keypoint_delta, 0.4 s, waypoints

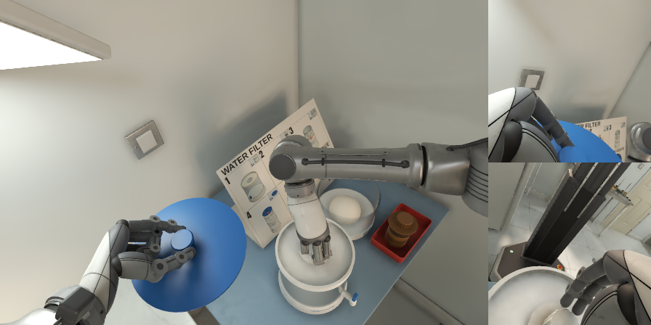R 75 674 331, 0 100 0, 17 0 -99, 42, tips 14 22 134, 26 79 135, 6 80 135, -11 43 71. L -148 397 213, 71 59 39, 48 0 -88, 14, tips 15 -30 133, 16 -72 135, 7 -49 68, -11 -46 60. Base. Camera 889, -10 74 67, 99 14 0

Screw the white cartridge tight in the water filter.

R500508500504500491495501510t500504500i500493500m500494500 L500499500494501512507501488t505464485i506533486m500500500r500501501 B500500500
